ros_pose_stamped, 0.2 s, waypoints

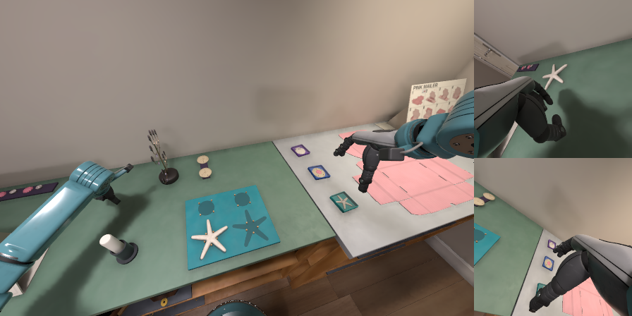R 425 -286 275, 0 0 -100, 100 0 0, 96, tips 15 -12 123, 21 106 124, 4 106 125. L 468 467 49, 0 -1 -100, -33 -94 2, 15, tips 17 -26 106, 17 -68 107, 6 -44 74. Base. Head 0 44. Camera 156 0 570, 72 0 -70, 0 -100 0
right_pose: {position: {x: 0.4246, y: -0.2855, z: 0.2752}, orientation: {x: 0.707, y: 0.707, z: 0.001, w: 0.000}}
right_gripper: {position: 0.0960}
right_thumb: {thumb_x: 0.0151, thumb_y: -0.0120, thumb_z: 0.1231}
right_index: {index_x: 0.0212, index_y: 0.1056, index_z: 0.1243}
right_middle: {middle_x: 0.0041, middle_y: 0.1063, middle_z: 0.1253}
left_pose: {position: {x: 0.4682, y: 0.4670, z: 0.0487}, orientation: {x: 0.986, y: -0.168, z: 0.000, w: 0.008}}
left_gripper: {position: 0.0146}
left_thumb: {thumb_x: 0.0168, thumb_y: -0.0260, thumb_z: 0.1064}
left_index: {index_x: 0.0172, index_y: -0.0677, index_z: 0.1074}
left_middle: {middle_x: 0.0064, middle_y: -0.0436, middle_z: 0.0739}
base: {forward: 0.0000, left: 0.0000, turn_left: 0.000}
head: {pan: -0.002, tilt: 0.769}

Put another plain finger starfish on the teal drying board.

right_pose: {position: {x: 0.4248, y: -0.2856, z: 0.2751}, orientation: {x: 0.707, y: 0.707, z: 0.001, w: 0.000}}
right_thumb: {thumb_x: 0.0150, thumb_y: -0.0120, thumb_z: 0.1231}
left_pose: {position: {x: 0.4893, y: 0.5261, z: 0.0507}, orientation: {x: 0.998, y: -0.060, z: 0.000, w: 0.003}}
left_gripper: {position: 0.0142}
left_thumb: {thumb_x: 0.0169, thumb_y: -0.0259, thumb_z: 0.1065}
left_index: {index_x: 0.0170, index_y: -0.0681, index_z: 0.1073}
left_middle: {middle_x: 0.0064, middle_y: -0.0432, middle_z: 0.0735}
base: {forward: -0.0001, left: 0.0002, turn_left: 0.000}
head: {pan: -0.004, tilt: 0.770}
